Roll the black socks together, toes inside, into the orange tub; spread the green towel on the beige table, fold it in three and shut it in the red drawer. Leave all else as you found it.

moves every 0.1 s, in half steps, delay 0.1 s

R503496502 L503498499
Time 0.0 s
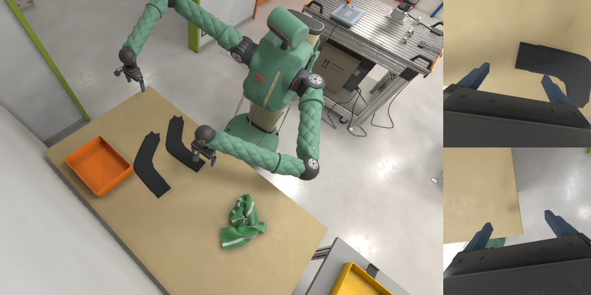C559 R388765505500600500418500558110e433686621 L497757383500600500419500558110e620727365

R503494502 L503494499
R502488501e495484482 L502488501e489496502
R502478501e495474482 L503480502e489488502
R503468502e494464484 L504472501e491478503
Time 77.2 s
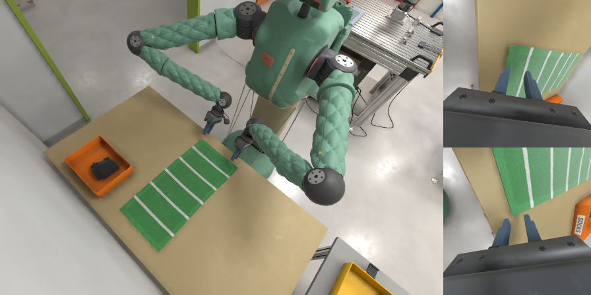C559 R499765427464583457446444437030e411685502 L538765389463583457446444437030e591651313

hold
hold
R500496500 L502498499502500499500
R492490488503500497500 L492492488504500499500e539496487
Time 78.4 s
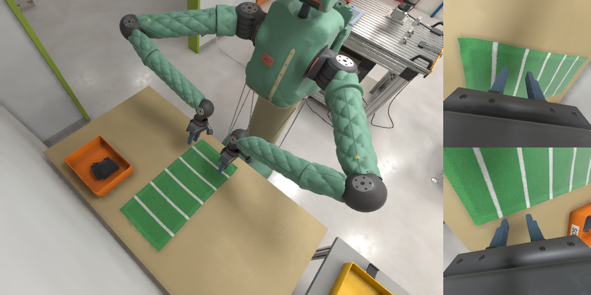C559 R479755402476593471440463430037e408664502 L520755364475593472440462430037e616643308

R424502409517500486500 L429502408517500486500
R426504411515500487500e511492446 L430506410517500486500e464498504
R425504406515500487500e515496437 L430506407517500486500e451504508
R427504410515500487500e516502433 L433504410515500487500
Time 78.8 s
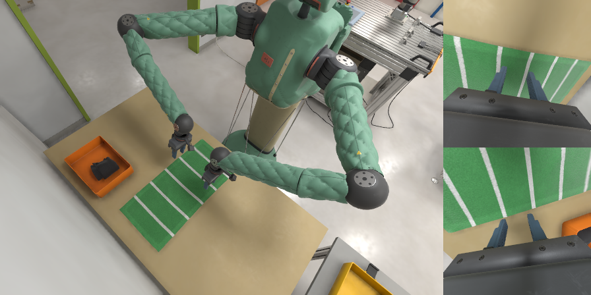C559 R465755385485597482437477426043e409660493 L506756347485597482437477426043e613639309

R426504408517500486500 L432504408515500487500
R427502409515500487500 L433504410516500488500
R426504408514500488503 L429504405514500488503
R426504408512500492500e538528406 L430504407511500491500
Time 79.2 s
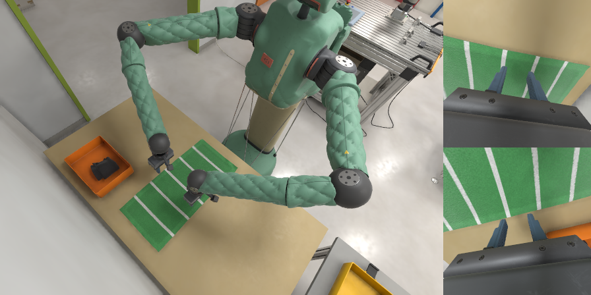C559 R447757363497600496435495424043e413661480 L489757325496600496435495424043e603643310

R423504408509500495500e544526398 L428502407508500493500
R426502408505500496500e549530400 L430504407506500495500
R424506409503500497500e557538395 L432506408505500496500
R424510409503500500500e569544387 L432510408
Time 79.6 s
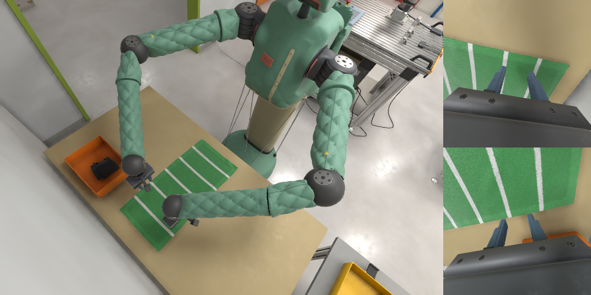C559 R430759342503600503435504424043e420664463 L473759304502600504435505424046e589651314

R427516412503500500500e584548380 L431516411499500498500
R436522420e593556378 L438524419
R443522431e604556379 L446522431
R454522447 L460520445
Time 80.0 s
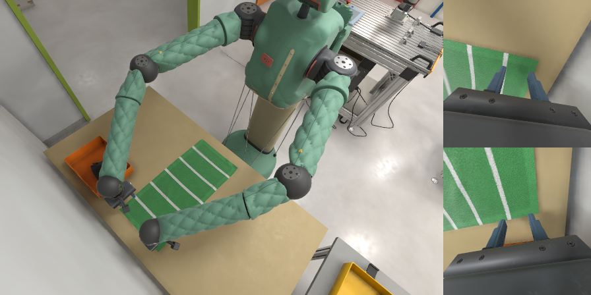C559 R414762323506600505435507424046e433671442 L458763285504600506435507424046e570662323

R467514462 L472512461
R483506483 L487506479497500500500
R496500498
L504496502
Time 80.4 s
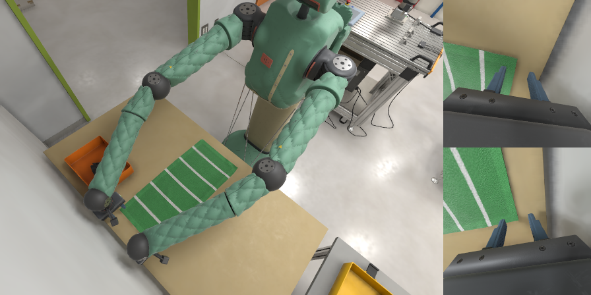C559 R406766313505600505435507424046e446677428 L451767275504600506435507424046e556671332

hold
hold
R504504507 L504504507
R505514512 L505512512
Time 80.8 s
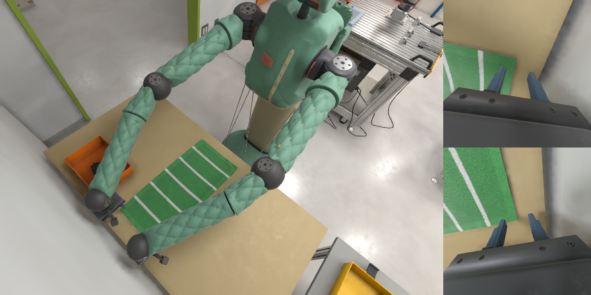C559 R406766313505600505435507424046e447677428 L451767275504600506435507424046e556671332

R506526516 L504524517
R507534520 L505532522499502498500
R510538521 L505536524
R510538521498502501500 L505534522
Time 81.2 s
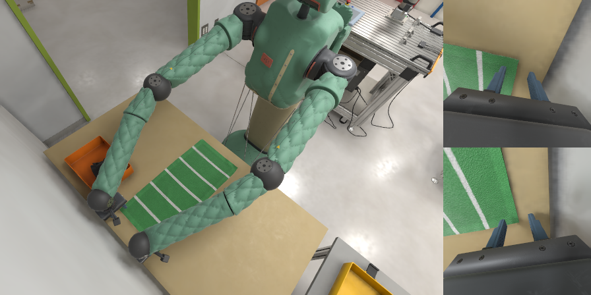C559 R407772315504600505435506424046e446680429 L451773277504600505435507425046e556674333

R509526516 L507524518498500501500
R506516513501500502490 L507516515498500501490
R506504510501500502500 L506504510
R509500511500500500477 L508500509500500500477
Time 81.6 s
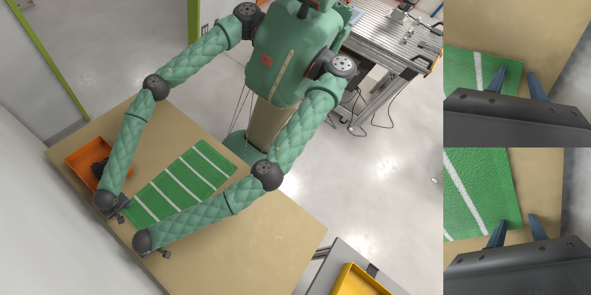C559 R408779318504600505435506425046e444683432 L452779280504600505434506425046e557676333

R508500512e527514479 L511502509
R509502511500500500490 L509504511500500500490
R510502512500500500490 L512502511500500500490
R510502512500500500494 L512504511498500501494
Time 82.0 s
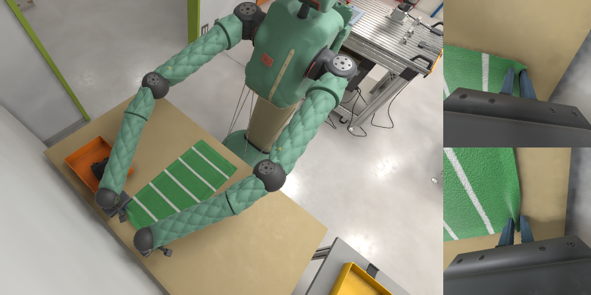C559 R409778320504600505434506425013e442682433 L453778282504600505434507425013e558676331

R510502512500500500494 L512502511498500501494
R509502511 L511502509
R508498509498500501500 L509500508
R507490508497500503500 L509492508498500501500
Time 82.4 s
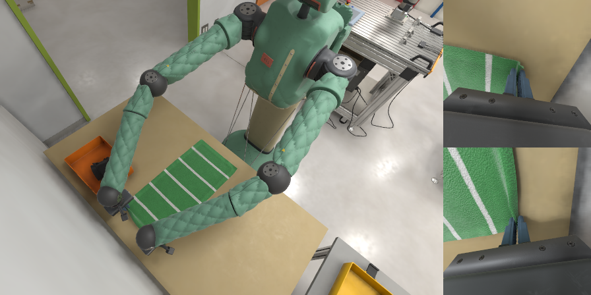C559 R411779321504600505434506425005e440681436 L454778284504600504434506425006e561674329

R509468511492500507500 L509470511492500507500
R513442515488500510500e471470528 L513444515488500510490
R517420520483500514500e462452538 L518418518483500514500
R522410526480500517500e458448547 L524410524480500517500
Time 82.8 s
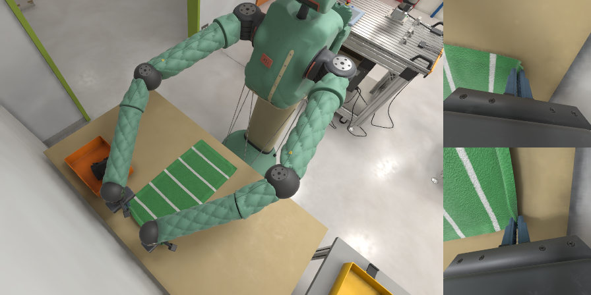C559 R412775322500600501434501425005e433676444 L455776285501600501434501425004e569667324

R530418535480500517500e461456552 L529418533480500517500e549432474
R538434541482500516500e466464556 L535432541482500516500
R543444550482500516500e467464560 L542440548482500516500
R548452556482500516500e472470553 L547452555482500516500
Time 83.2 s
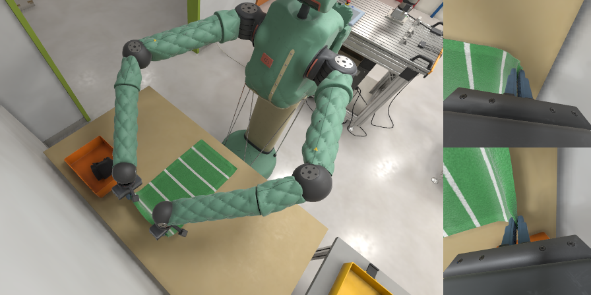C559 R418757330486598486436480426005e421662459 L462757292488598485435481426004e584648316

R551454559482500516500e475474553 L551458559480500517500
R552462561482500516500e479484550 L554462559482500516500
R554480562483500514500e483498544 L555478561483500514500e519492494
R555496564485500513500e486508539 L556494562483500514500e510502497
